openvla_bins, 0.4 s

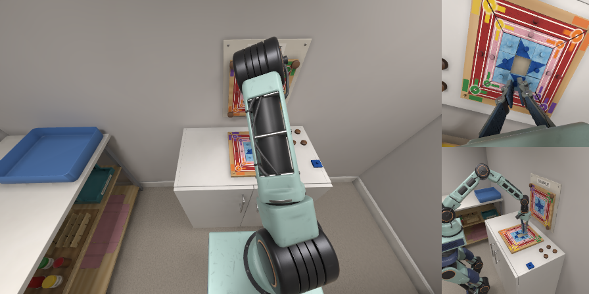R 198 -42 867, 0 64 77, -83 42 -35, 12. Base. Camera 1509, 0 -63 -77

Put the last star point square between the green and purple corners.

126 129 130 128 132 132 0 128 128 128
